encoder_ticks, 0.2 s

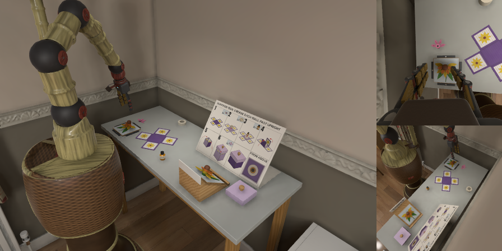R joints -64 -9 58 90 0 24 38, 269 494 162, 13 27 -96, 45 -88 -19, 66. Torso joints 245. Base. Camera 233 -1002 813, 24 84 -48, 96 -27 1
1319,1941,2708,3075,2053,2319,2479,66,245,0,0,2048

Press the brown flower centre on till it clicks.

done
